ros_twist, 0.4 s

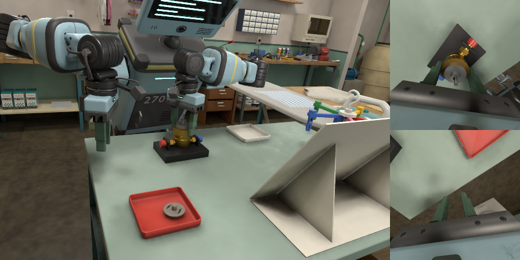R 519 -381 119, 0 0 -100, 86 -51 0, 30. L 435 -108 84, 0 0 -100, -93 -36 0, 58. Base. Camera 1120 -550 411, -76 54 -37, 55 83 10

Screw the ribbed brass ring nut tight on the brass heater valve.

right_twist: {linear: {x: 0.000, y: 0.000, z: 0.000}, angular: {x: 0.00, y: 0.00, z: 0.00}}
right_gripper: {position: 0.030}
left_twist: {linear: {x: 0.000, y: 0.001, z: 0.001}, angular: {x: 0.00, y: 0.00, z: 0.07}}
left_gripper: {position: 0.073}
cmd_vel: {linear: {x: 0.000, y: 0.000}, angular: {z: 0.000}}
